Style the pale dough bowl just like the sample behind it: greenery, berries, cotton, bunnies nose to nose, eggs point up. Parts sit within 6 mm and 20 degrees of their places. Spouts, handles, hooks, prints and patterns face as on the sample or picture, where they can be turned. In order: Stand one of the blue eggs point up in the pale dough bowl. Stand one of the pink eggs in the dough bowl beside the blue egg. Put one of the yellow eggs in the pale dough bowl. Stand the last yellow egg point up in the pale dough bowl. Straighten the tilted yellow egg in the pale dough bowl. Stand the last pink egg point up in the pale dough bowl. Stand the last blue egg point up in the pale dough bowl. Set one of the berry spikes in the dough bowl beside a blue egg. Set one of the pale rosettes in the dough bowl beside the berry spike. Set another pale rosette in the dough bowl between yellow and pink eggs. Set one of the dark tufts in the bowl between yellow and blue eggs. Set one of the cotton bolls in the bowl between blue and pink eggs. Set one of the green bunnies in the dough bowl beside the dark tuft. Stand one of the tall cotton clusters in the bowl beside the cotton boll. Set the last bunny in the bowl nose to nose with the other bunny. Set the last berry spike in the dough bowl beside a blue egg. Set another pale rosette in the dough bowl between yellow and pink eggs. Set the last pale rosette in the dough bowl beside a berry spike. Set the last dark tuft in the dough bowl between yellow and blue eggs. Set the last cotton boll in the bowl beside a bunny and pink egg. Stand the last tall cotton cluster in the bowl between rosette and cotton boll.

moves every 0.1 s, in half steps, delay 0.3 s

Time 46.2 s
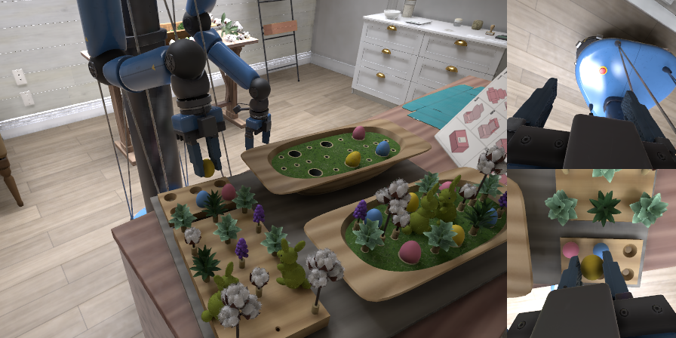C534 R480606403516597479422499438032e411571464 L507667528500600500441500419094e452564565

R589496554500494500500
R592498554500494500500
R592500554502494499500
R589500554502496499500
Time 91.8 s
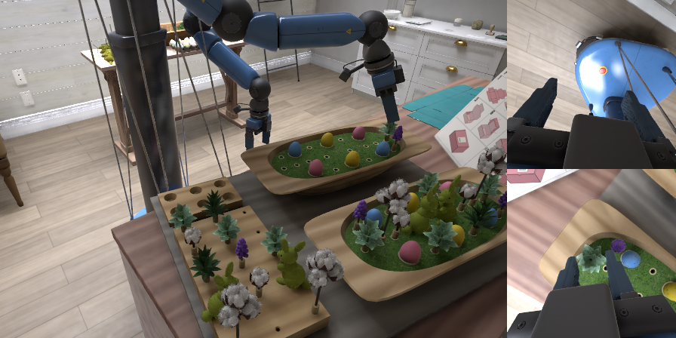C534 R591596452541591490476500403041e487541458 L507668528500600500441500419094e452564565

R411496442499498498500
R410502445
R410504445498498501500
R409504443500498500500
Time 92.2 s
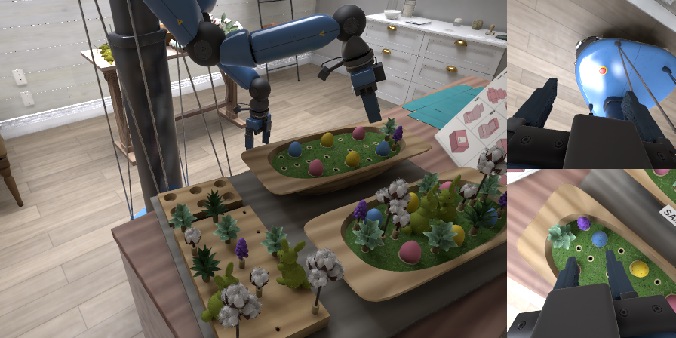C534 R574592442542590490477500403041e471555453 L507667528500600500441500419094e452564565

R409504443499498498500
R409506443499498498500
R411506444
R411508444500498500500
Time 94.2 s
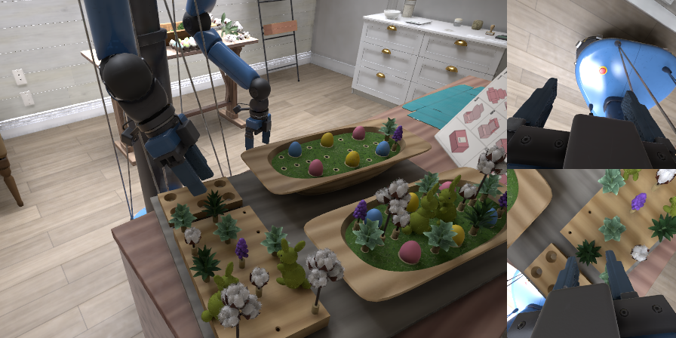C534 R476601380549587492484500401041e420571457 L507667528500600500441500419094e452564565

hold
R500500500
hold
R500500500500500500497
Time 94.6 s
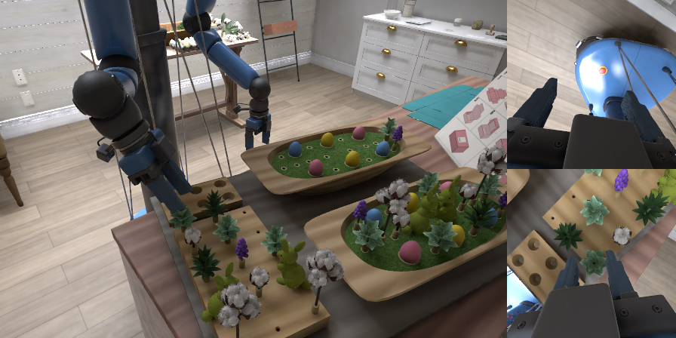C534 R468605375550587493485500401041e420571455 L507667528500600500441500419094e452564565

R500506500500498500500
R502512499500496500500
R503518501500492500500
R501524502500488500497
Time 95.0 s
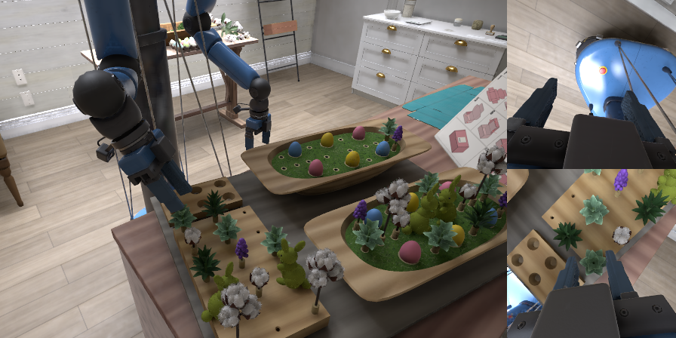C534 R468605375549587493486500401041e420571455 L507667528500600500441500419094e452564565

R500520500500490500500
R500512500500494500500
R500506500
hold
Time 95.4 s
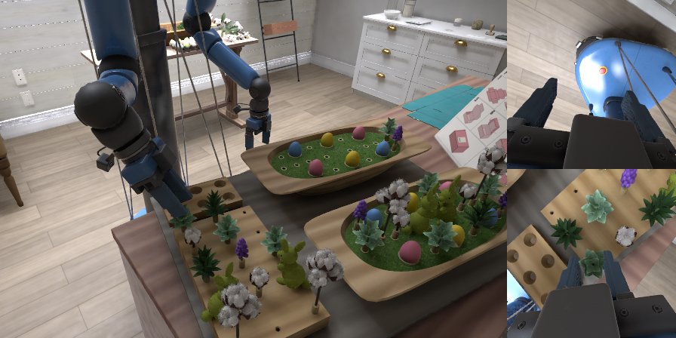C534 R468610375550587496492500400035e420571454 L507668528500600500441500419094e452564565

hold
R499500503500500500497
hold
R500500500
R500498500500500500497
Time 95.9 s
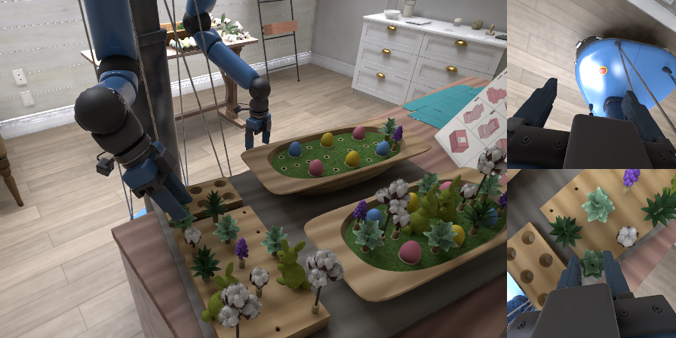C534 R468611375550587497494500400035e420571454 L507667528500600500441500419094e452564565

R500498500
R500500500500500500497
hold
R500500500500500500497
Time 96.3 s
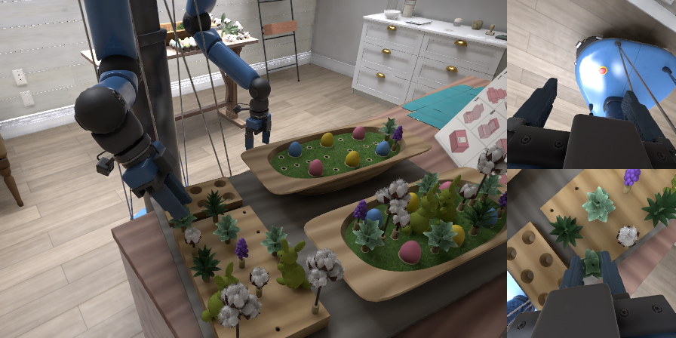C534 R468611375550587497494500400028e420571454 L507667528500600500441500419094e452564565

hold
R500498500500500500497
hold
R500500500500500500497
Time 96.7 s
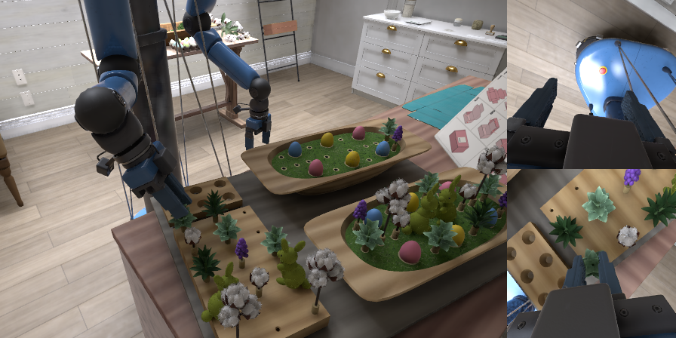C534 R468611375550587497494500400022e420571454 L507667528500600500441500419094e452564565

hold
hold
hold
R500500500500500500497
hold
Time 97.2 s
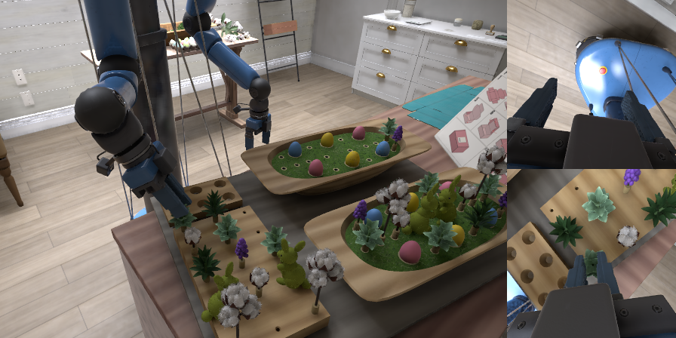C534 R468611375550587497494500400018e420571454 L507667528500600500441500419094e452564565

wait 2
R500496500500498500500
R500486500
R500474500
R501454502
R504436507
R513422521
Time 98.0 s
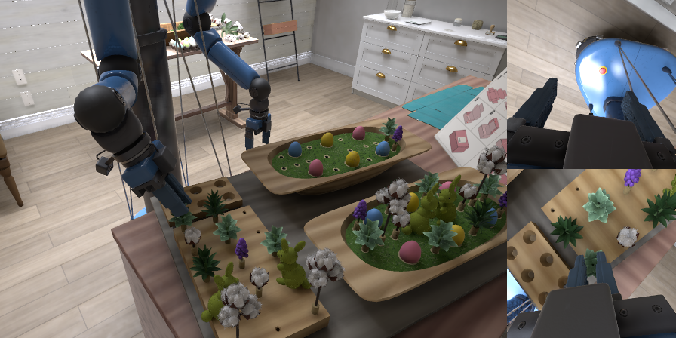C534 R468610375550587497495500400017e420571454 L507668528500600500441500419094e452564565

R524418539500502500500
R536430558
R546446573
R552462581500502500500
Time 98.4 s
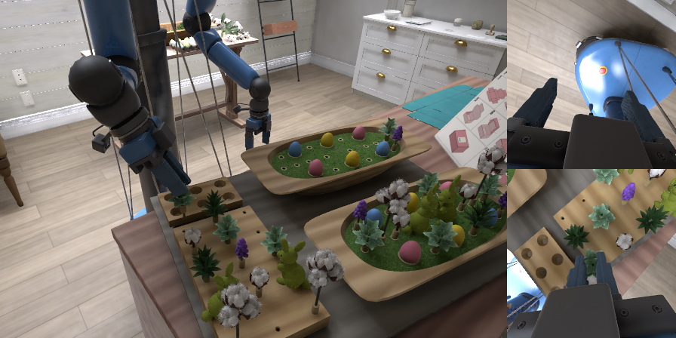C534 R470597377550587497495500400017e421571452 L507667528500600500441500419094e452564565

R557476583
R562486583502502499500
R565492581
R568498578
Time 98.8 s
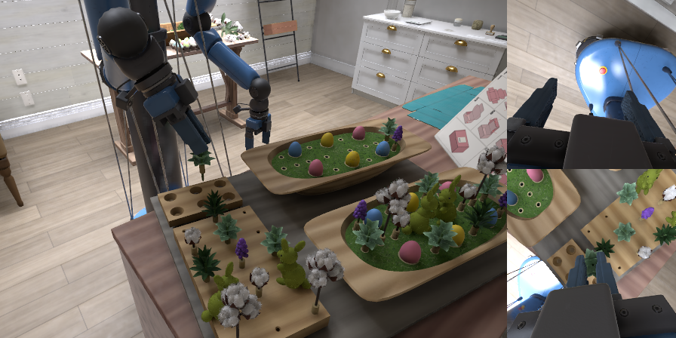C534 R479584392549587496493499400017e419571458 L507668528500600500441500419094e452564565

R572502576502502499500
R577502573
R578500571499502498500
R581500567
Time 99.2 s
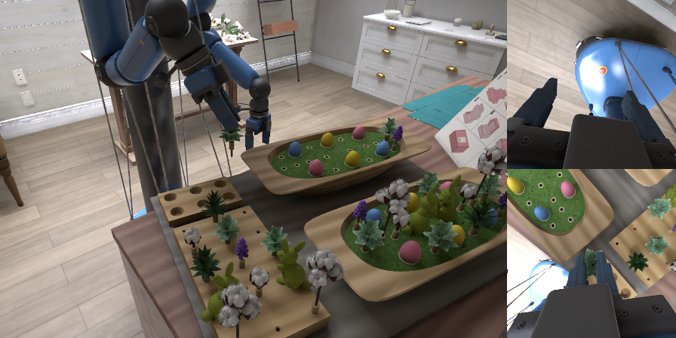C534 R493582410549587495492499400017e415571461 L507667528500600500441500419094e452564565

R584500565502502499500
R587502562
R588502559500502500500
R589500554
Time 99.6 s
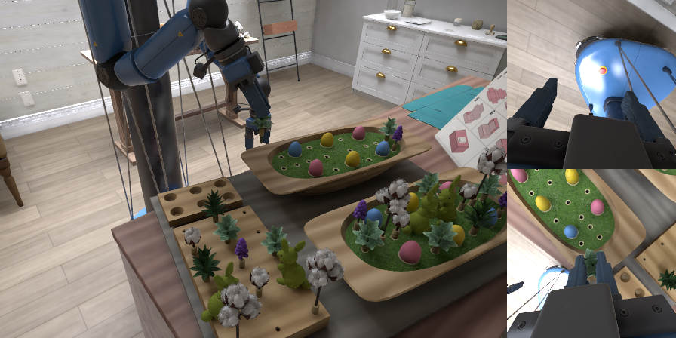C534 R510582426549587494490499401017e418571458 L507667528500600500441500419094e452564565

R590500551502502499500
R594500549502502499500
R595500546
R595500542499502498500
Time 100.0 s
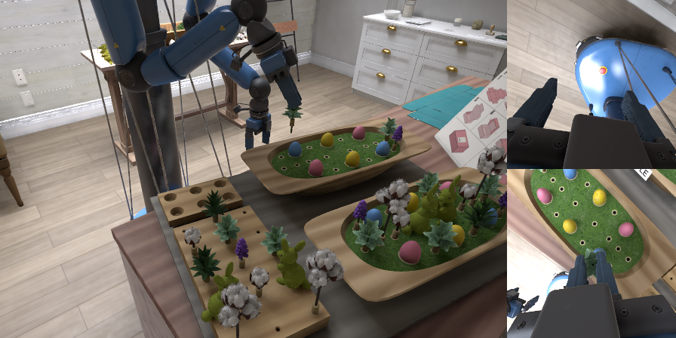C534 R529582439549587493488499401017e432570455 L507667528500600500441500419094e452564565

R592506537
R576520527500502500500
R556534519
R531538509
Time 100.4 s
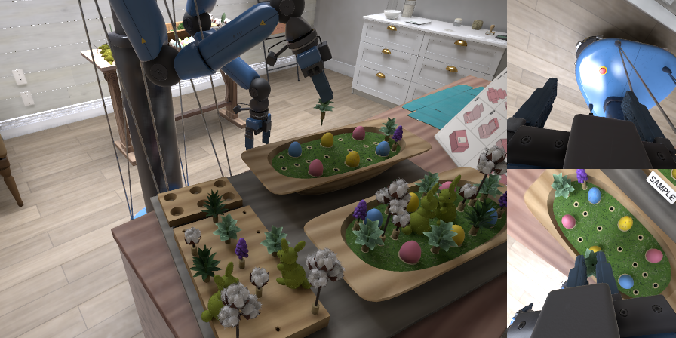C534 R550582449549587493486500401017e449566456 L507667528500600500441500419094e452564565

R512532501
R501518497
R499506498
hold
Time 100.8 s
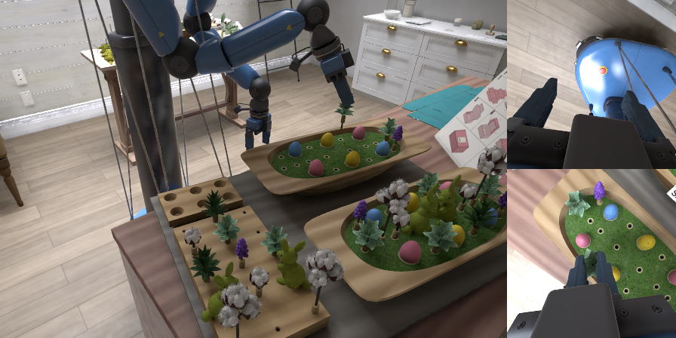C534 R563589454549587492485499401017e458563458 L507668528500600500441500419094e452564565

hold
R502506499
R502514499502500499500
R499522498
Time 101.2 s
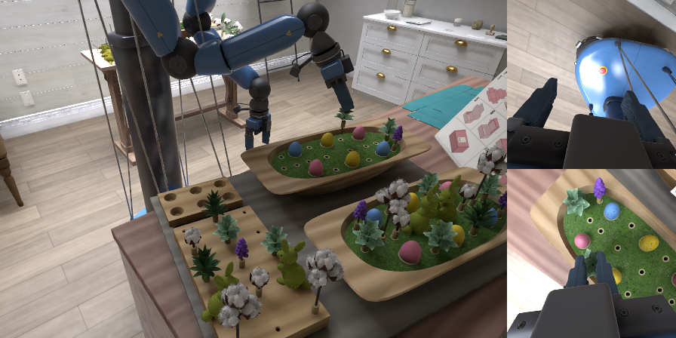C534 R563591454549587492485500401017e458563458 L507667528500600500441500419094e452564565

R499524498
R500528500
R501528502
R498522501
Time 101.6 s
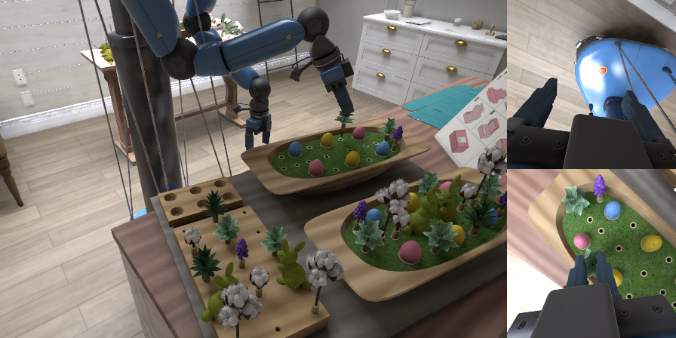C534 R563594454549587493485500401017e457563458 L507668528500600500441500419094e452564565

R498514501500500500524
R500506500
hold
hold
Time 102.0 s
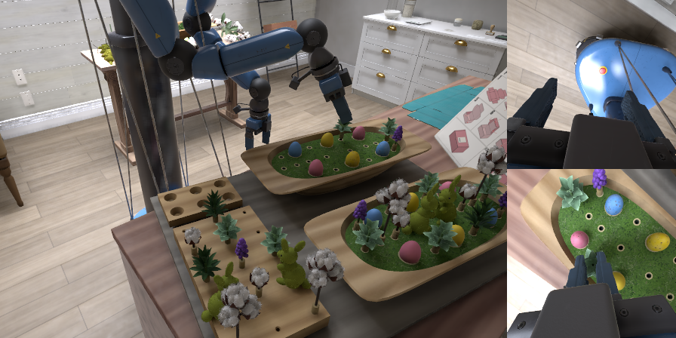C534 R563600454549587493485500401017e456564458 L507668528500600500441500419094e452564565

hold
R500500500
hold
hold
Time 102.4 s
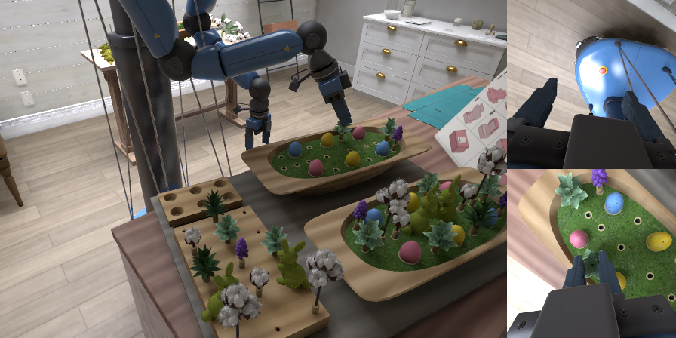C534 R563601454549587493485500401029e455564458 L507667528500600500441500419094e452564565

hold
hold
hold
hold
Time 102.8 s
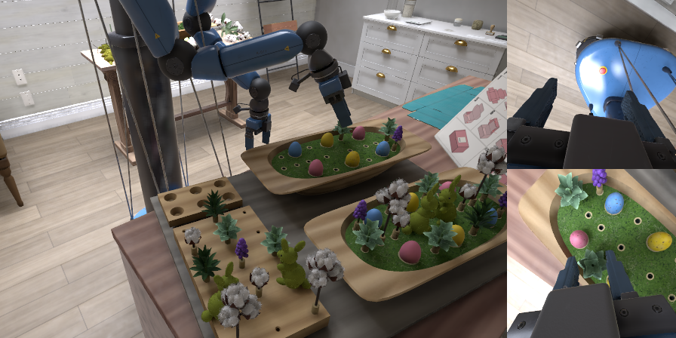C534 R563601454549587493485500401041e456564458 L507668528500600500441500419094e452564565

R500486500
R496474497498500501500
R484464486
R468462471
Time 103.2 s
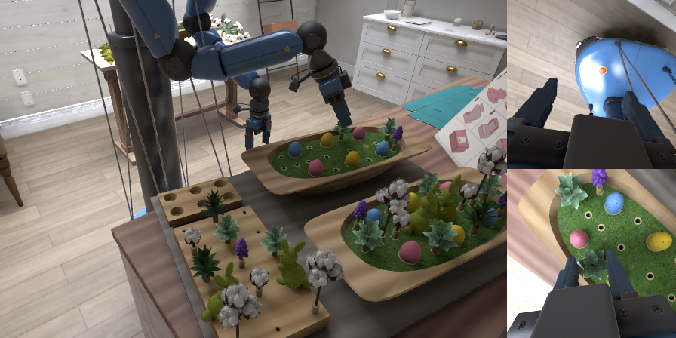C534 R563600454549587493485500401041e455564458 L507668528500600500441500419094e452564565

R447468453501500502500
R432480440
R427490434501500502500
R425498430
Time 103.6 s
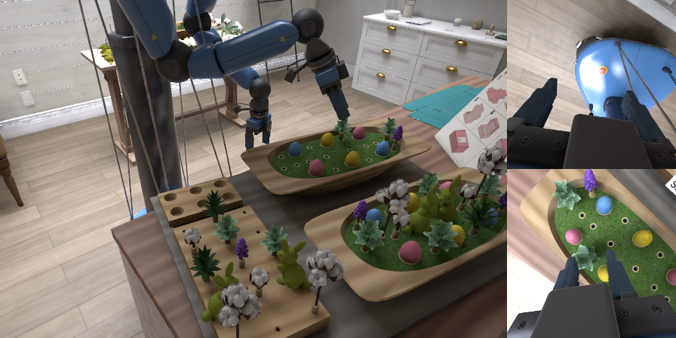C534 R558593449549587492485500401041e454565457 L507668528500600500441500419094e452564565

R425502430499500503500
R424506433500500504500
R424508433
R426508432499502503500
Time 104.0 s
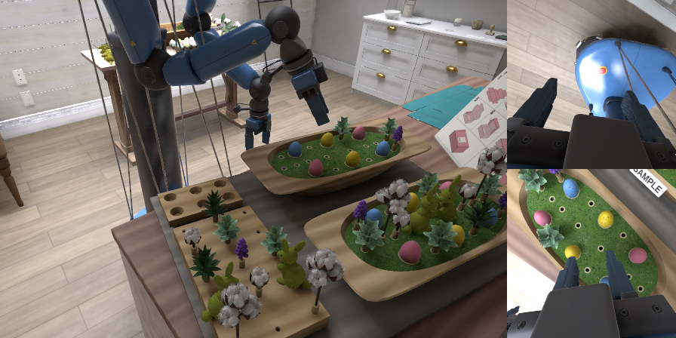C534 R542591435548588493485500401041e442568453 L507667528500600500441500419094e452564565

R426510432499502503500
R424512433499500503500
R424512433499500503500
R426512432500500504500
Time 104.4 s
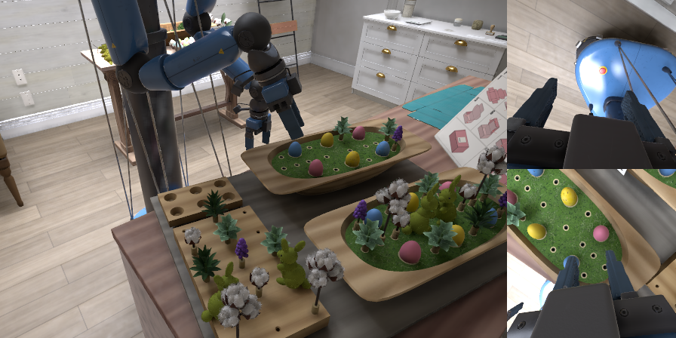C534 R525592420546589493485500401041e431570453 L507668528500600500441500419094e452564565

R426514432
R426514432
R426516432499502503500
R425518435500502504500
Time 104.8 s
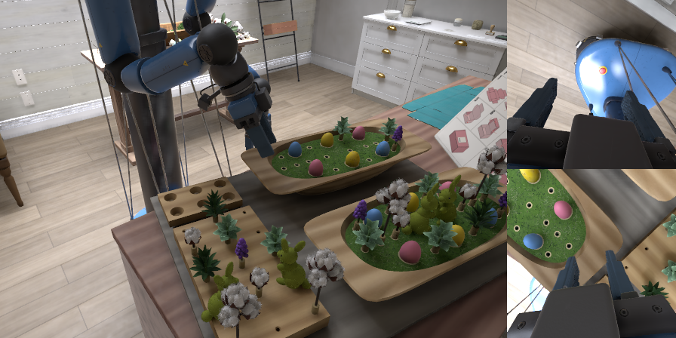C534 R508595405544590494485500401041e424571454 L507667528500600500441500419094e452564565

R429518439
R439520445499500503500
R459520462
R476516479
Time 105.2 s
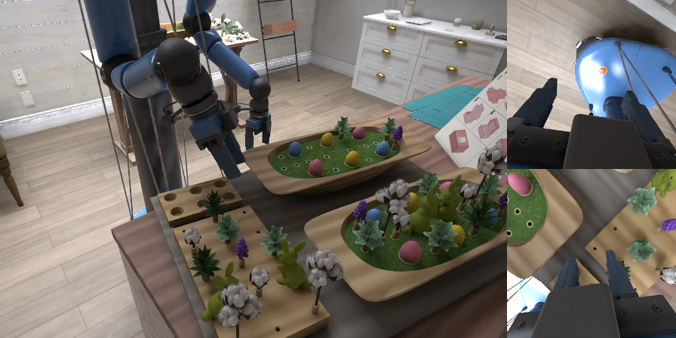C534 R491599390543590494485500401041e421571455 L507667528500600500441500419094e452564565

R491508491
hold
R500500500
hold
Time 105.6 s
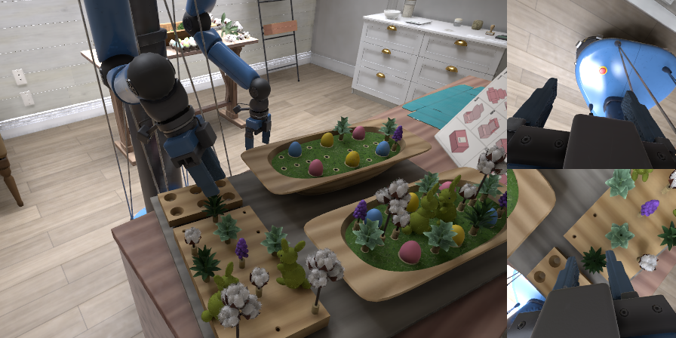C534 R483603383542590494485500401041e421571454 L507667528500600500441500419094e452564565

R500500500501500502497
R500504500501498502500
R500512500500496500500
R500520500500492500500
R500526500500488500500
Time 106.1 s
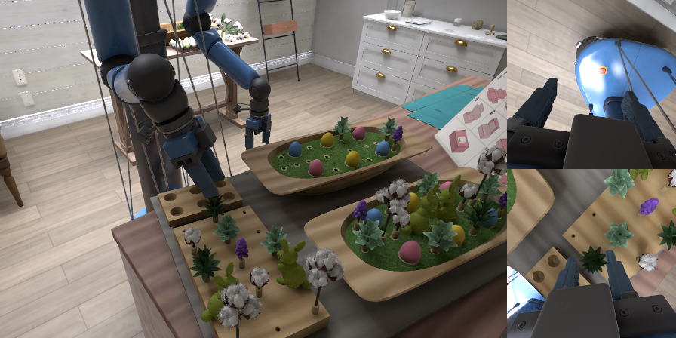C534 R483603383542591494485500401041e421571454 L507667528500600500441500419094e452564565

R500522500500490500497
R500514500
R500506500500498500500
hold
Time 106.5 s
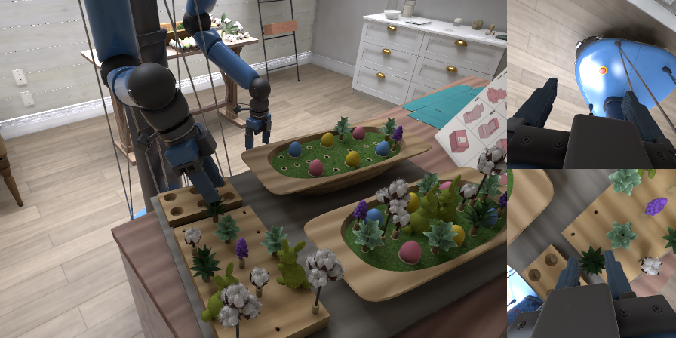C534 R483607383542591496491500400038e422571453 L507667528500600500441500419094e452564565

hold
R500500500500500500497
hold
R500500500500500500497
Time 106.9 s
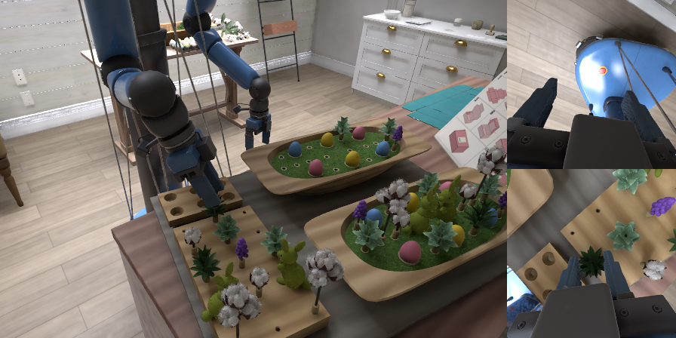C534 R483609383542591498494500400035e422571453 L507667528500600500441500419094e452564565

hold
R500498500500500500497
hold
R500500500500500500497
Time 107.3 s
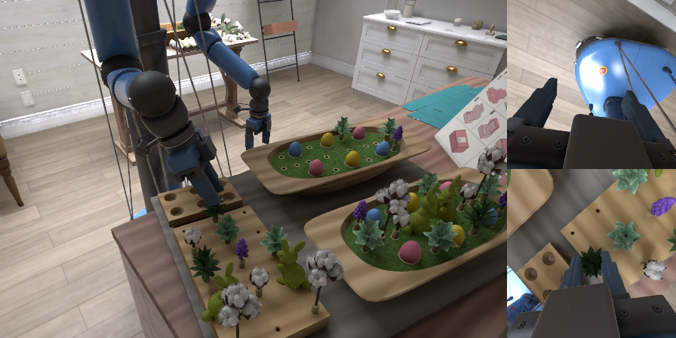C534 R483609383542591498494500400029e422571453 L507667528500600500441500419094e452564565

hold
R500500500500500500497
hold
hold
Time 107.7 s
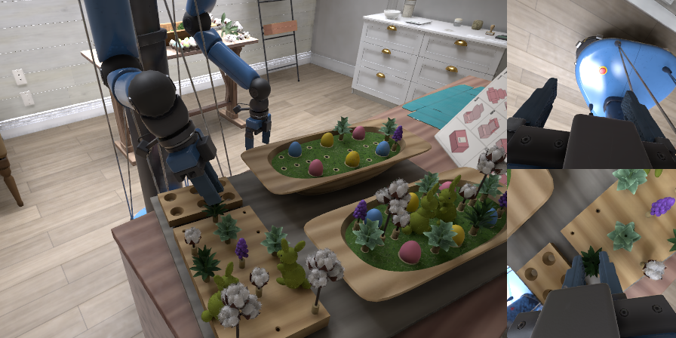C534 R483609383542591498494500400024e422571453 L507667528500600500441500419094e452564565

hold
R500488500
R500474500
R503456501
R509444504
R530438516
R554438527500502500500
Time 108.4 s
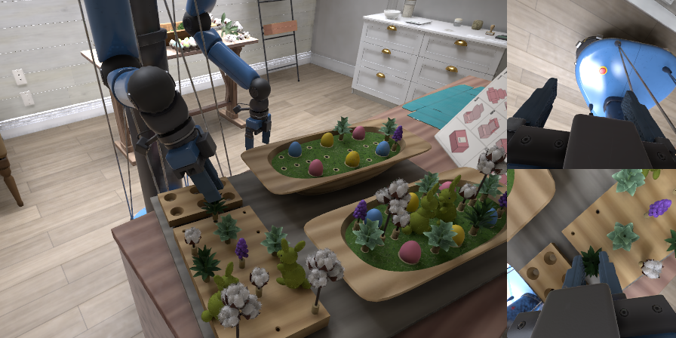C534 R483606383542591498494500400023e422571453 L507667528500600500441500419094e452564565

R571446534
R581456540500502500500
R584464543
R587472544502502499500
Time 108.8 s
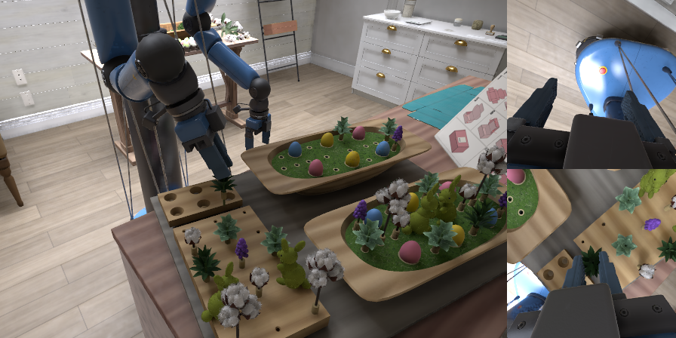C534 R490593386542591497493500400023e425571449 L507667528500600500441500419094e452564565

R588478546
R589480545499502498500
R589480545499502498500
R589484545500502500500
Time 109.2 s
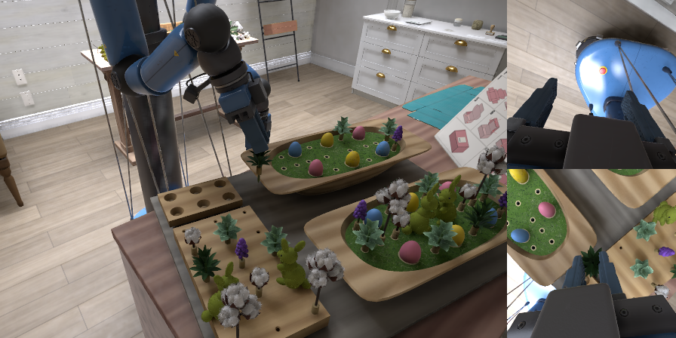C534 R508585395541591496491500400023e432570445 L507668528500600500441500419094e452564565

R589486545500502500500
R589486545501502497500
R589486545501502497500
R588488546500502500500
